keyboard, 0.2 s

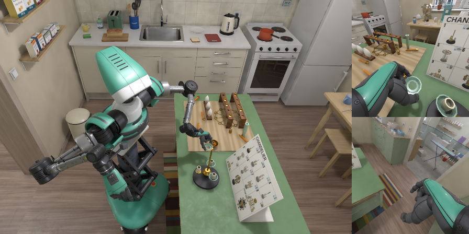R -171 899 501, 21 97 14, 52 1 -85, 42, tips 15 8 124, 15 86 125, 6 44 74, -10 40 66, -21 39 59. L 253 1148 976, 40 84 -37, -67 -1 -74, 33, tips 15 -13 125, 15 -78 126, 6 -44 73, -10 -41 65, -21 -39 59. Base. Camera 1278, 3 68 73, 100 -4 0

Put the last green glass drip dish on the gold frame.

L> a28 r13 s36 e5 x2
